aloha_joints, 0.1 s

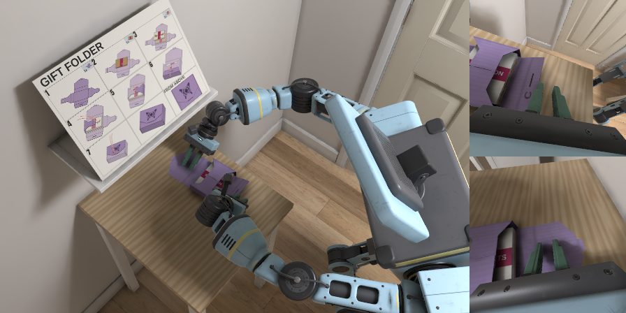R joints 97 53 -65 73 -79 50 -47, 692 -326 18, 51 52 -69, 78 -61 11, 20. L joints 112 -10 -79 41 -62 83 -79, 518 -164 46, -46 -55 -70, -80 60 5, 19. Torso joints 322. Base. Camera 602 549 1311, -5 -57 -82, -100 5 2
[1.946, -0.173, -1.374, 0.722, -1.081, 1.450, -1.371, 0.17, 1.698, 0.918, -1.137, 1.277, -1.370, 0.871, -0.827, 0.18, 0.322, 0.000, 0.000, 0.000]

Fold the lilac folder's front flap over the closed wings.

[1.993, -0.245, -1.359, 0.577, -1.093, 1.454, -1.453, 0.18, 1.694, 0.908, -1.146, 1.263, -1.379, 0.874, -0.831, 0.18, 0.321, 0.000, 0.000, 0.000]
